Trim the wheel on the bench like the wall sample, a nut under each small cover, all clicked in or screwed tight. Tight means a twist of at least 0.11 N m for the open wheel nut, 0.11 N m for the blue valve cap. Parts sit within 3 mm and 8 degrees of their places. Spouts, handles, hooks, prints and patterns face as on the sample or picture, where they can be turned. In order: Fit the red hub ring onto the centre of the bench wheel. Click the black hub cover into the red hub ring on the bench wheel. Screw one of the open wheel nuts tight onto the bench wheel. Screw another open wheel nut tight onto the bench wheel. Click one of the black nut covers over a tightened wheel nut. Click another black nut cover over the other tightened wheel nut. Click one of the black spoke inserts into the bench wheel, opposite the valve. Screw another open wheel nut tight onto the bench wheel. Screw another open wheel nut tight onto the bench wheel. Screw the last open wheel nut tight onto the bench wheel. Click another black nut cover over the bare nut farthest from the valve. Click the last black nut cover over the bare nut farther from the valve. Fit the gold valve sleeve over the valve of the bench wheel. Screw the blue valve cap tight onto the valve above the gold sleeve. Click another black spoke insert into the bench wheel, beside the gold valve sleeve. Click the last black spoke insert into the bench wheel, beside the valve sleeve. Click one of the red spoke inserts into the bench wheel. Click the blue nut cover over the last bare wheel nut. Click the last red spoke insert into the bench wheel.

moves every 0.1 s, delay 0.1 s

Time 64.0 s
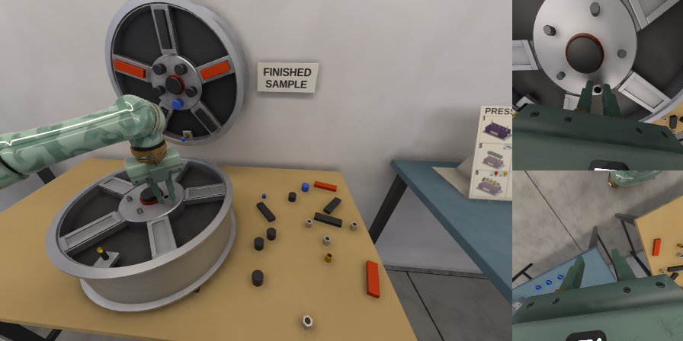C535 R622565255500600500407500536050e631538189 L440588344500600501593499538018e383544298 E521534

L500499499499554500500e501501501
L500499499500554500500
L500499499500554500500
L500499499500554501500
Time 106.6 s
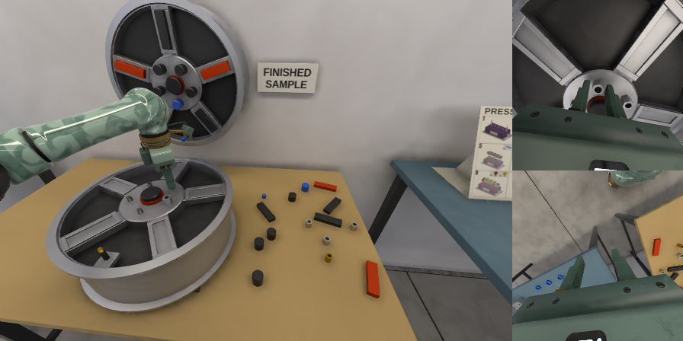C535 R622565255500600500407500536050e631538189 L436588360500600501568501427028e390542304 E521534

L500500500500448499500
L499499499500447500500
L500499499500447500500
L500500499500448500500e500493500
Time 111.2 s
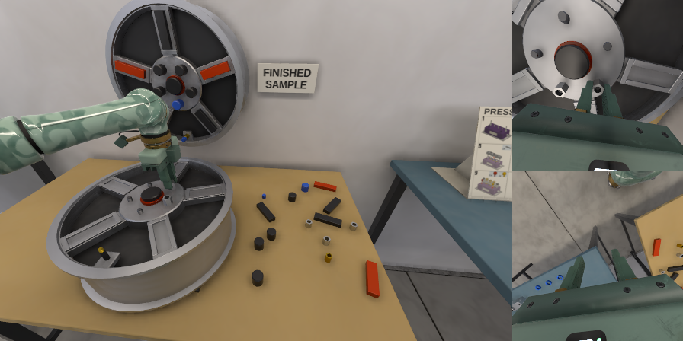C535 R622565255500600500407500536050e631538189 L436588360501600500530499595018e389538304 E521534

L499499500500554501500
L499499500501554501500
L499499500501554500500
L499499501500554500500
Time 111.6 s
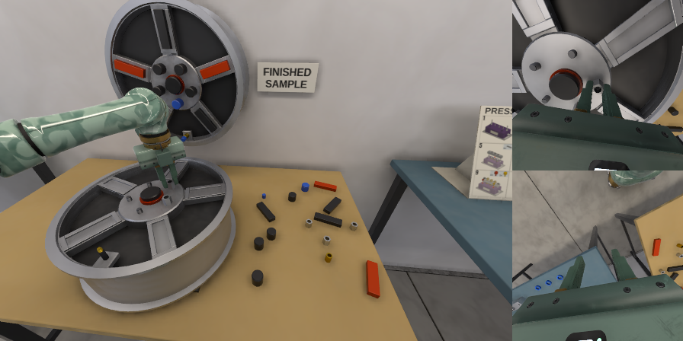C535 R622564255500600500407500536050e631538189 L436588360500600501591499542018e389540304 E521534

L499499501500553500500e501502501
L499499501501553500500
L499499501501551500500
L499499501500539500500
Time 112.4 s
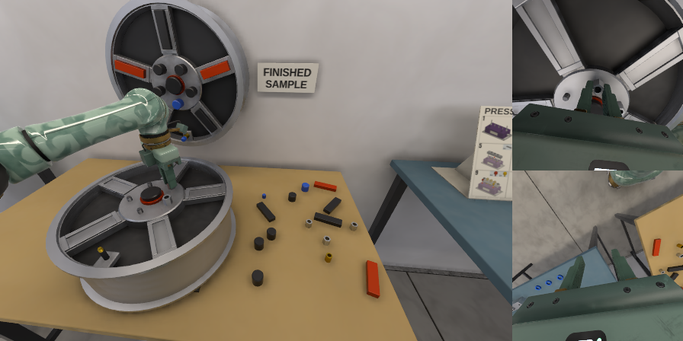C535 R622565255500600500407500536050e631538189 L436588360501600501571500430018e389543304 E521534

L499499501500517500500
L500499501501513500500
L500499501501509501500
L499499500500507500500
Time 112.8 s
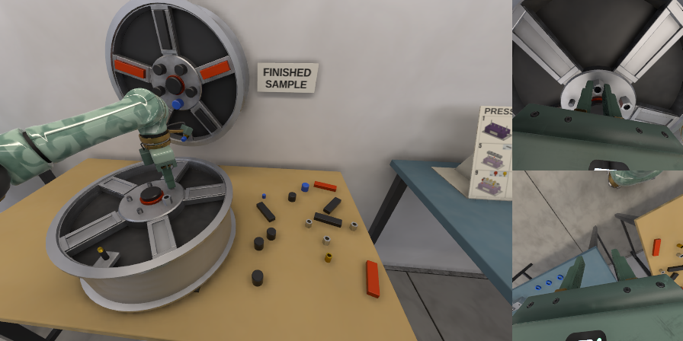C535 R622565255500600500407500536050e631538189 L436588360501600501554500416018e390544304 E521534

L499499500500507500500
L500500500500498500500
hold
hold
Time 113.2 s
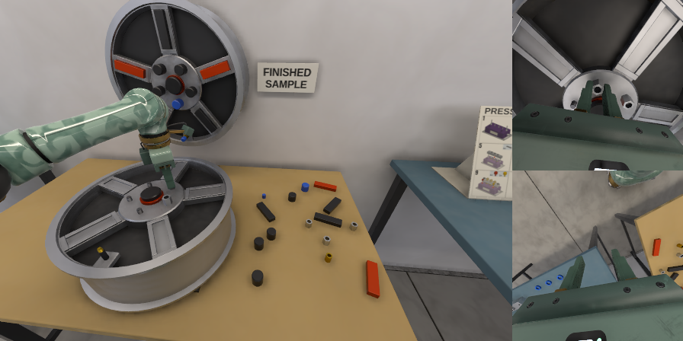C535 R622565255500600500407500536050e631538189 L436588360501600501552500415018e390544304 E521534

hold
hold
L500500500500500500510
L500500500500500500509
hold
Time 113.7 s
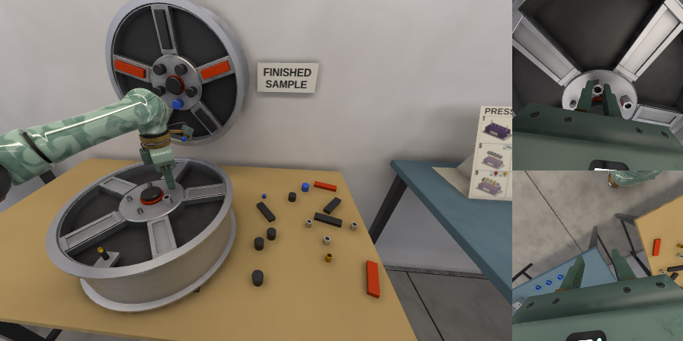C535 R622565255500600500407500536050e631538189 L436588360501600501552500415028e390544304 E521534

hold
L500496499
L500488499
L507482497
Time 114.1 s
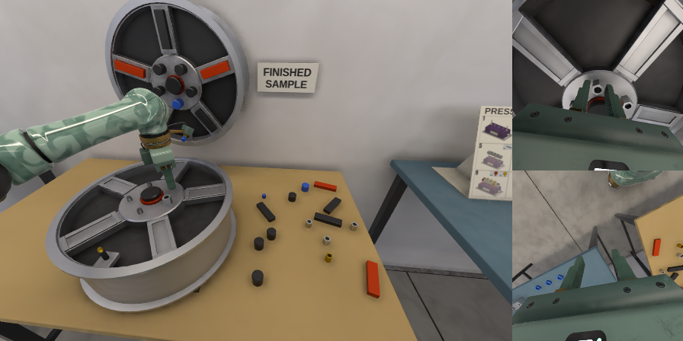C535 R622565255500600500407500536050e631538189 L436587360501600500553500415027e390543304 E521534

L523481492500502500500
L538485487500504501504
L546492484500504501500
L549496483500504500503
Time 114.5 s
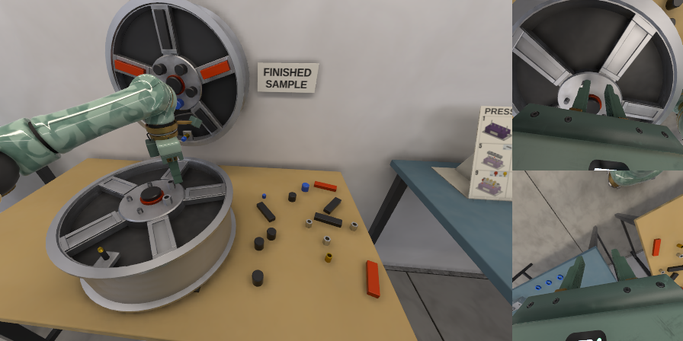C535 R622565255500600500407500536050e631538189 L448580356500600501549501413031e396540309 E521534

L550499482500504499500
L550500482500504499503
L550500483500505500500
L550502483500505500503e533495514
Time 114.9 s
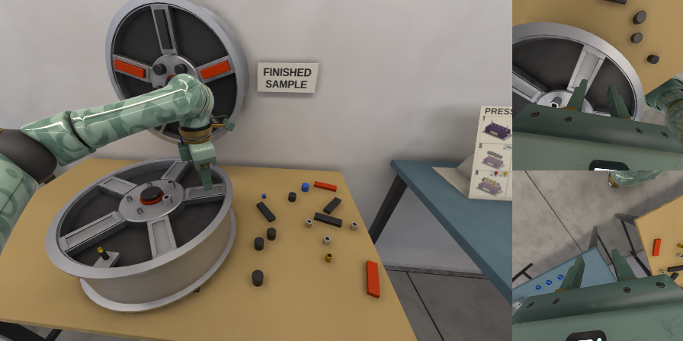C535 R622565255500600500407500536050e631538189 L470580349500600501544501410037e409539316 E521534

L549509483500504500500e535500513
L545518484500504499503e533507511
L538529487500504499500
L530538490500504500503
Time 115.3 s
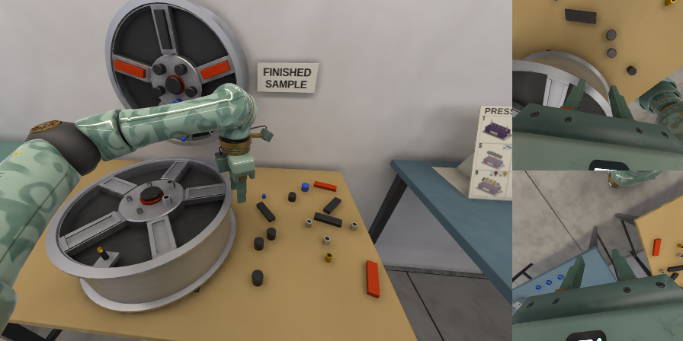C535 R622564254500600500407500536050e631538189 L491585342500600501537501407043e423541322 E521534

L521545493500504500500
L514548495501504499500
L508545496501504499500
L503539498500504499500
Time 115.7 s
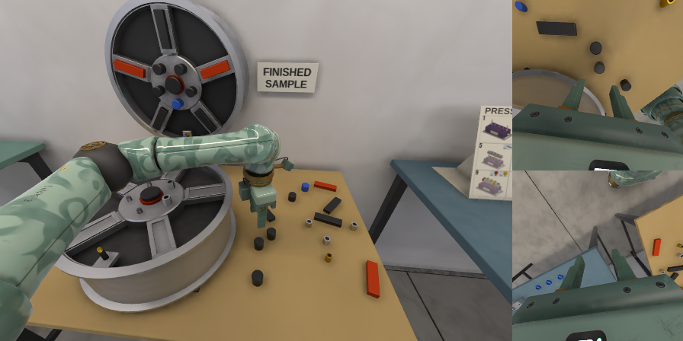C535 R622564254500600500407500536050e631538189 L500605339500600501532501405046e430554322 E521534

L500532499
L498523500501501500500
L497514500
L497508500
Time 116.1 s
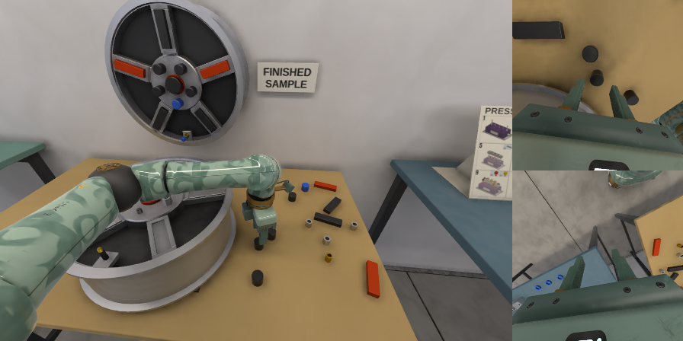C535 R622564254500600500407500536050e631538189 L501618339500600501529501404046e430561321 E521534

hold
hold
hold
hold
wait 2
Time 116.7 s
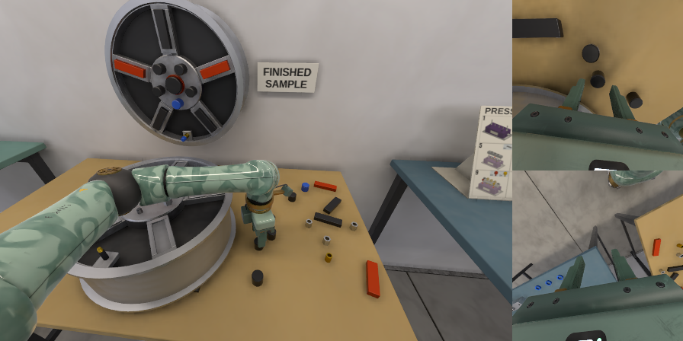C535 R622564254500600500407500536050e631538189 L500619339500600502529502404046e429562320 E521534

hold
L501507500
L501514500
L500516500499500500500
L500515500
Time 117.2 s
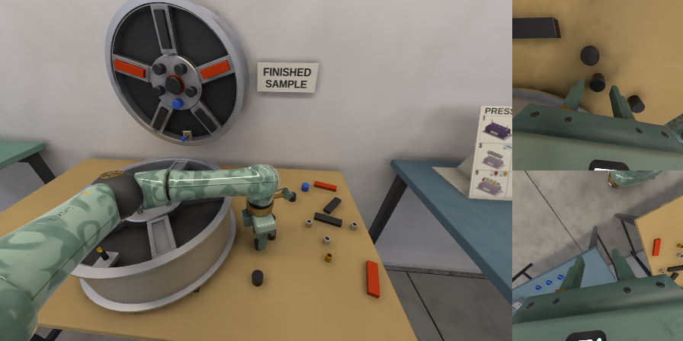C535 R622564254500600500407500536050e631538189 L500624339500600501529501404046e430565320 E521534

L500511499
L500506499
hold
L500500500
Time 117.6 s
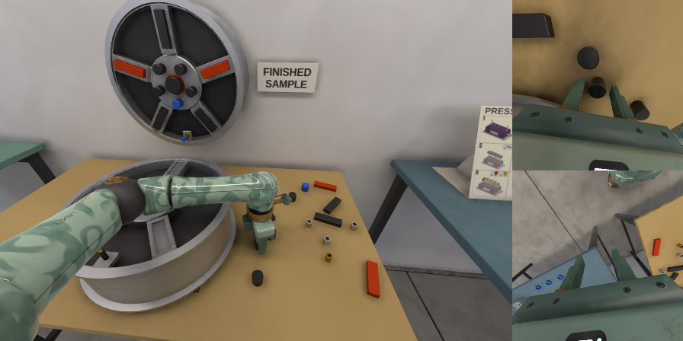C535 R622564254500600500407500536050e631538189 L501628339500600501529501404046e431567319 E521534

L500500500500500499460
L500500500500500499460
L499499500501500500460
L499499499501500500490
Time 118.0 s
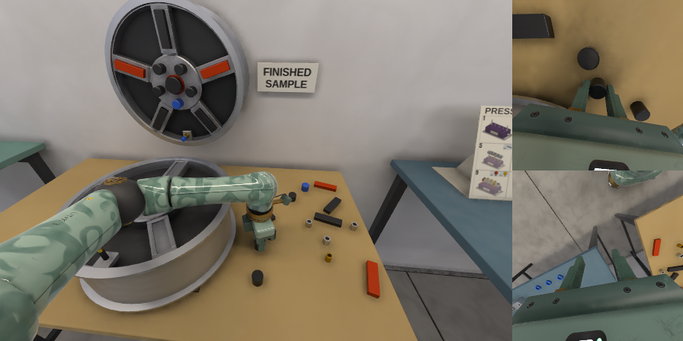C535 R622564254500600500407500536050e631538189 L501628339500600501529501404029e430567319 E521534

L500499499500500500490
L500500500500500500490
hold
hold
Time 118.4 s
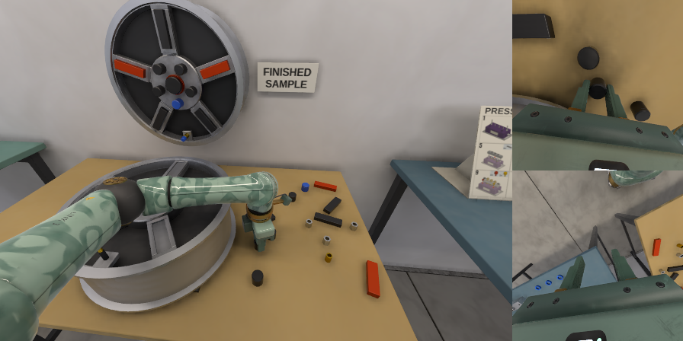C535 R622564254500600500407500536050e631538189 L501628339501600501529501404029e430567319 E521534

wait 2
L500490499
L500478499
L503465499
L506455499
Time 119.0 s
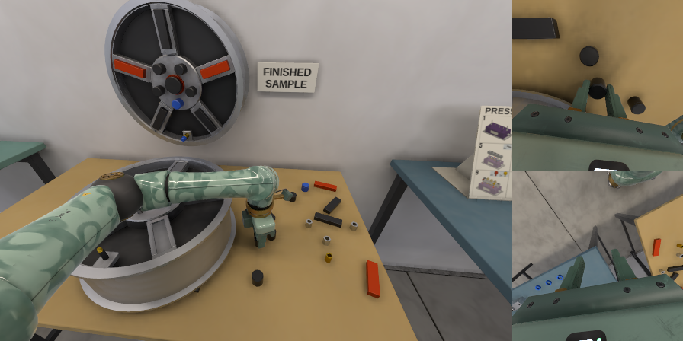C535 R622564254500600500407500536050e631538189 L501619339501600502529501404029e430562320 E521534

L501449500
L494447500
L488447501
L484448502
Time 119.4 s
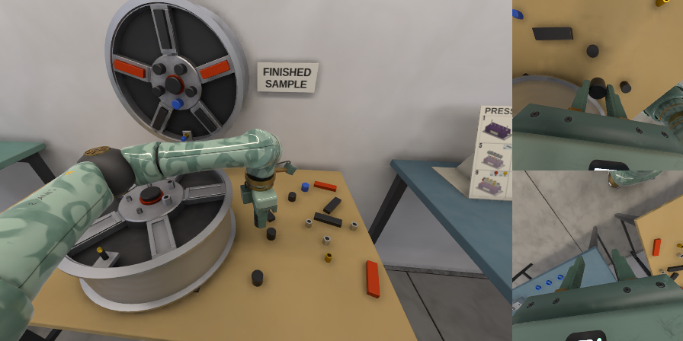C535 R622564254500600500407500536050e631538189 L499596339501600502529502404029e428548322 E521534

L477451502
L469456503
L459466504
L452476504
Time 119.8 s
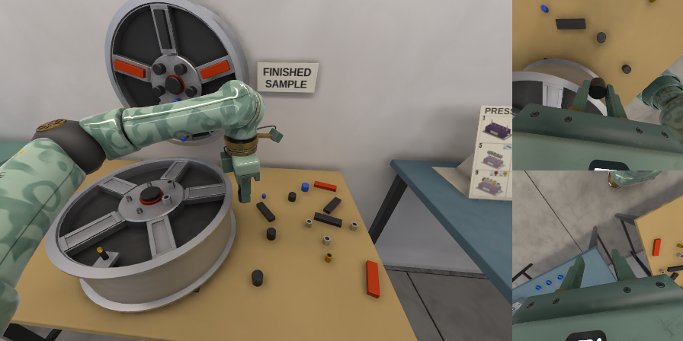C535 R622564254500600500407500536050e631538189 L486577340501600502529502404029e417536319 E521534

L447487504
L445495505499500501500
L444499505
L445501504
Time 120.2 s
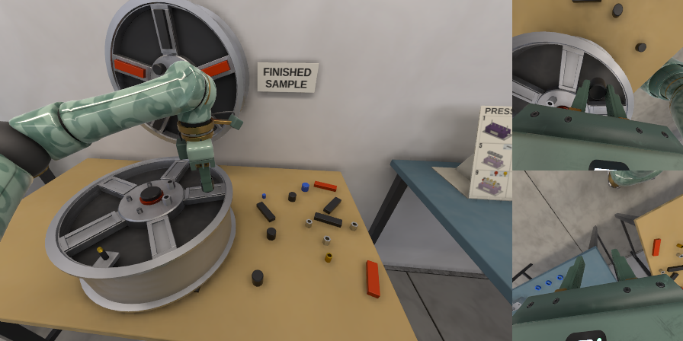C535 R622564254500600500407500536050e631538189 L463574342501600501529501404029e399537311 E521534

L448503504
L454505504
L465509503
L476512501
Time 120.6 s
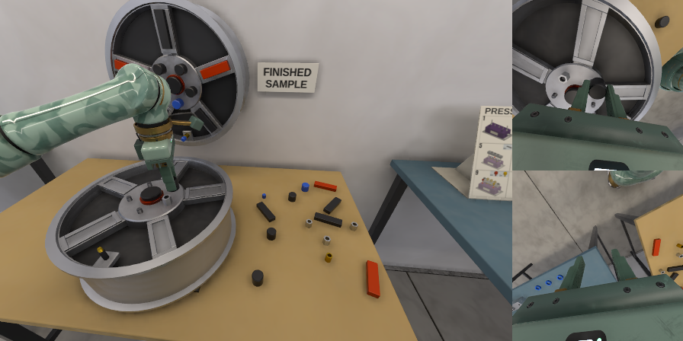C535 R622564254500600500407500536050e631538189 L443576344501600501529501404029e386540301 E521534

L487511501
L495509500
hold
hold
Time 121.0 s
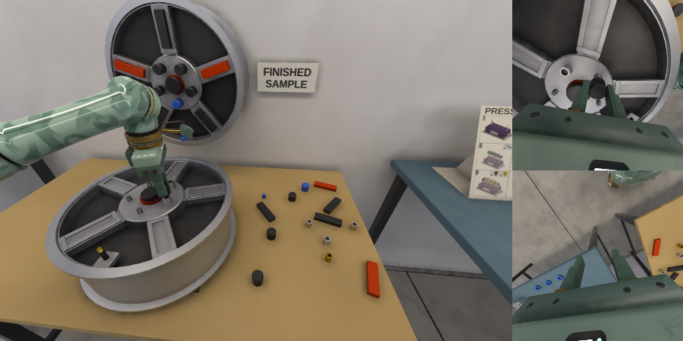C535 R622564254500600500407500536050e631538189 L440580344500600501529501404029e384542299 E521534

hold
hold
L500500500
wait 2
L500500499
L501502499
L501504500
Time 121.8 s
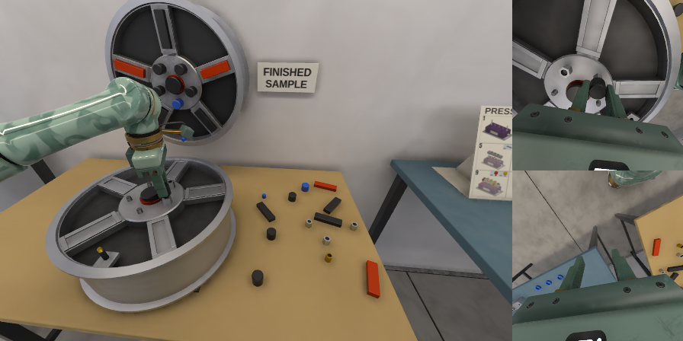C535 R622564254500600500407500536050e631538189 L440581344500600501529501404029e384542299 E521534

L501505500499500499500
L501505500
L500504500500500500500
L500504499
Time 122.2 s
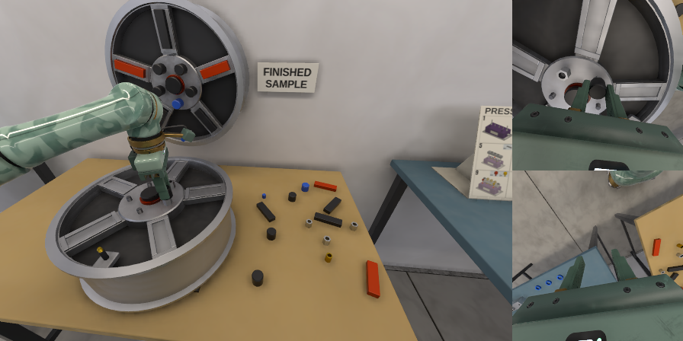C535 R622564254500600500407500536050e631538189 L440583344501600500529500404029e384543299 E521534

L500506499
L500507500
L500505500
L500504499
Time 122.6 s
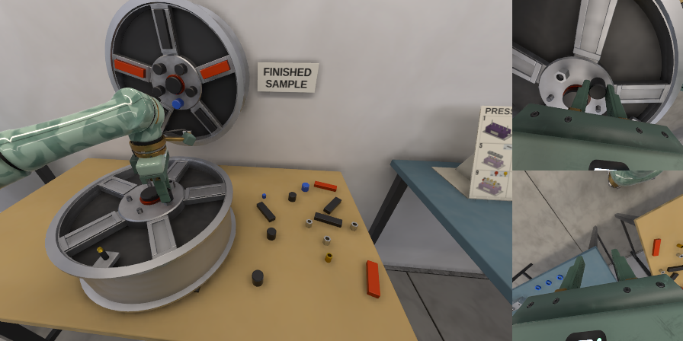C535 R622564254500600500407500536050e631538189 L440585344501600500529500404029e384543299 E521534

L500504499
L500505500
L500505500
L500505500
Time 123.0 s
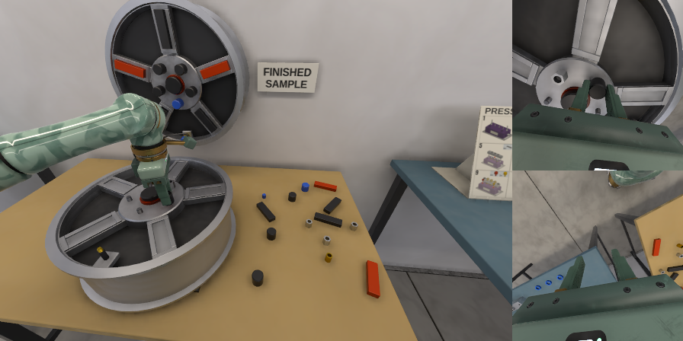C535 R622564254500600500407500536050e631538189 L440588344500600500529500404029e384544299 E521534

L500505500
L500506500e499498499
L500508500
L500511500
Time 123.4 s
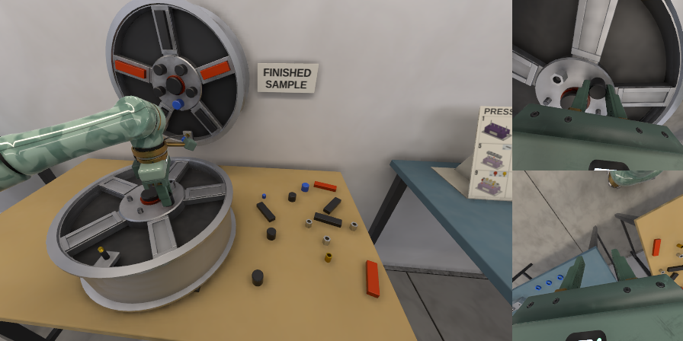C534 R622565255500600500407500536050e631538189 L440588344501600501529501404029e384544299 E521534

L501511500
hold
hold
L501508500
L501505500
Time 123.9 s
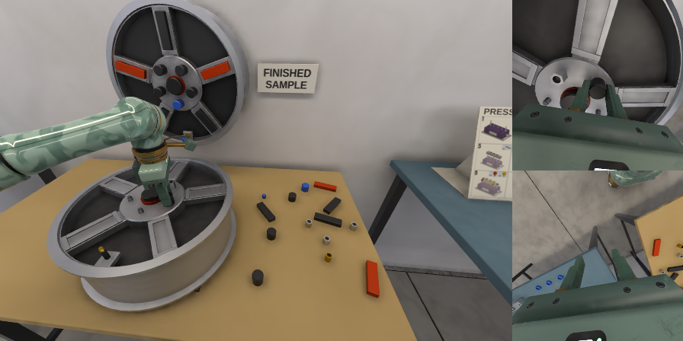C534 R622565255500600500407500536050e631538189 L440588345501600501529501404029e384544299 E521534

L501501500
L501498500
L501497500
hold
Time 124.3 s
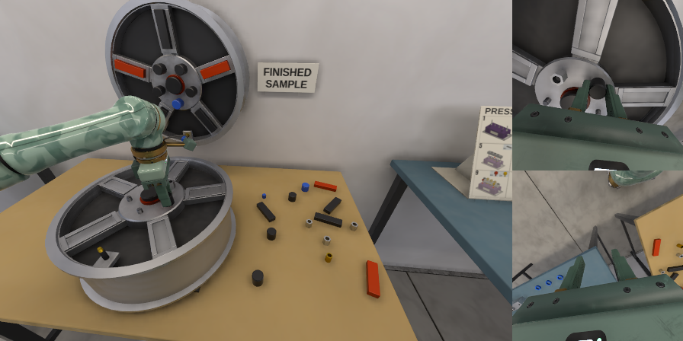C535 R622564254500600500407500536050e631538189 L440588344501600501529501404029e384544298 E521534

hold
L501498500500500500510
L501499500500500500509
hold
L500499500
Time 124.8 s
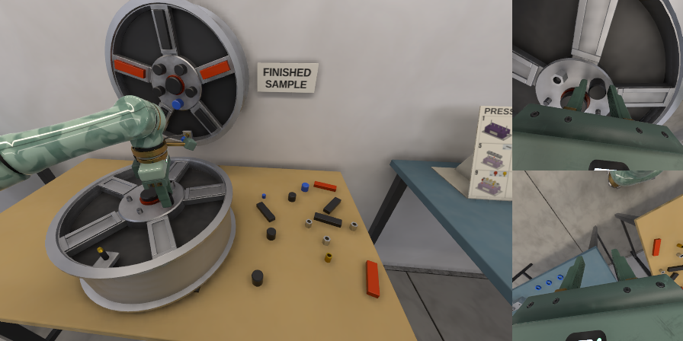C535 R622565255500600500407500536050e631538189 L440588344500600501529501404038e383544298 E521534

L500491500
L502483498
L513479492
L527480486500500500503
